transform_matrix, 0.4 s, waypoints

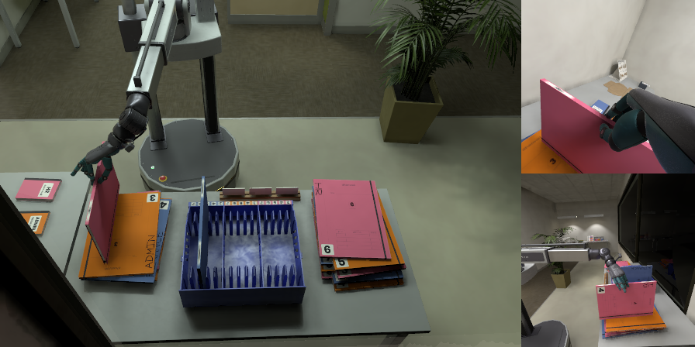R 838 -309 289, 35 -17 -92, 3 -98 19, 3, tips 19 47 119, 22 67 123, 4 63 125, -16 129 106, -31 99 100. Base. Camera 1797 -18 1359, -63 17 -76, 22 97 3
matrix: 0.935 0.028 0.354 0.838 0.094 -0.981 -0.171 -0.309 0.343 0.193 -0.919 0.289; gripper: 0.003; thumb: 0.019 0.047 0.119; index: 0.022 0.067 0.123; middle: 0.004 0.063 0.125; ring: -0.016 0.129 0.106; little: -0.031 0.099 0.100
base: 0.000 0.000 0.000

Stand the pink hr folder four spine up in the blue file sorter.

matrix: 0.935 0.013 0.354 0.837 0.078 -0.983 -0.168 -0.229 0.346 0.184 -0.920 0.397; gripper: 0.000; thumb: 0.024 0.076 0.096; index: 0.021 0.051 0.120; middle: 0.004 0.050 0.120; little: -0.031 0.099 0.099
